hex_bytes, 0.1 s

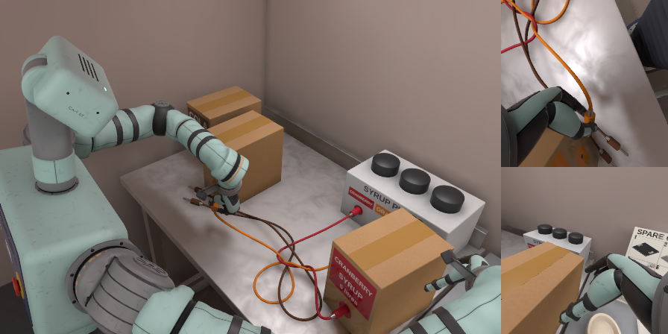R 358 620 499, -38 81 45, 78 1 63, 54, tips 13 -5 105, 13 85 105, 6 37 62. L -96 757 840, -60 61 52, -66 -75 12, 6, tips 14 -27 104, 13 -52 105, 5 -38 53. Base. Camera 828, 0 60 80, 100 0 0

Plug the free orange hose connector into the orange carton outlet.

8008008008008008005738008008008008008008008008007B683886B84F74A874FFF800800800800800800800800800800800800
